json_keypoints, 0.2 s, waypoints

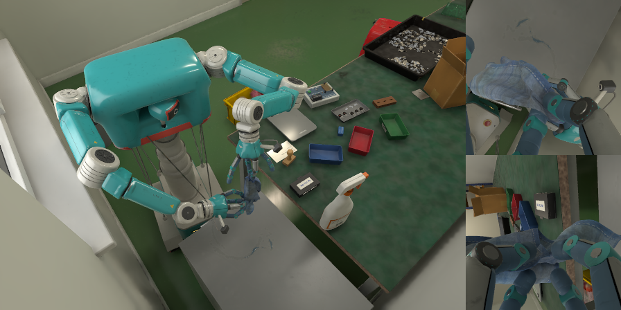R 531 149 836, 2 93 -37, -72 -24 -65, 21, tips 0 -17 123, 18 0 123, 0 18 123, -18 0 123. L 522 187 970, 38 -15 -91, 92 2 38, 0, tips 0 9 125, 75 0 122, 0 -3 126, -75 0 122. Camera 1002 -49 1756, -58 22 -79, 41 91 -5
{"right": {"points": [527.7, 37.1, 880.0, 545.5, 153.5, 849.1, 515.7, 143.7, 822.5], "thumb": [0.0, -16.9, 123.3], "index": [18.4, 0.0, 123.1], "middle": [0.0, 17.7, 123.1], "ring": [-18.5, 0.0, 123.1]}, "left": {"points": [476.6, 205.0, 1079.6, 531.3, 187.3, 973.8, 512.8, 186.9, 966.2], "thumb": [0.0, 8.7, 125.0], "index": [75.4, 0.0, 121.7], "middle": [0.0, -2.6, 126.5], "ring": [-75.4, 0.0, 121.9]}}

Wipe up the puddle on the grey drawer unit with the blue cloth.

{"right": {"points": [533.2, 39.3, 879.2, 544.2, 155.0, 844.9, 520.5, 146.1, 823.4], "thumb": [0.0, -12.9, 121.3], "index": [13.4, 0.0, 121.1], "middle": [0.0, 12.7, 121.1], "ring": [-13.5, 0.0, 121.1]}, "left": {"points": [476.6, 205.0, 1079.6, 531.3, 187.2, 973.8, 512.8, 186.8, 966.2], "thumb": [0.0, -23.6, 98.7], "index": [76.0, 0.0, 121.4], "middle": [0.0, 42.8, 82.1], "ring": [-75.3, 0.0, 122.0]}}
